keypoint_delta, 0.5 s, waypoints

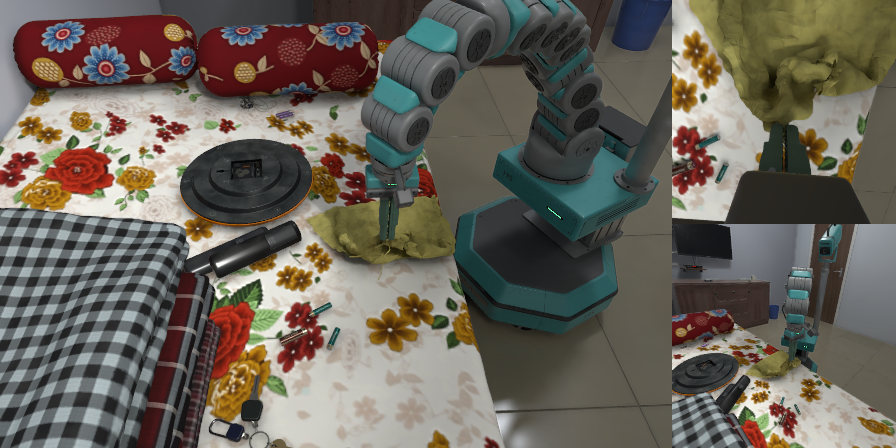R 85 652 640, 0 100 0, 100 0 3, 2. Camera 771, -1 70 71, 100 1 0

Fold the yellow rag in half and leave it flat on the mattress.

R500500500504500500495500500
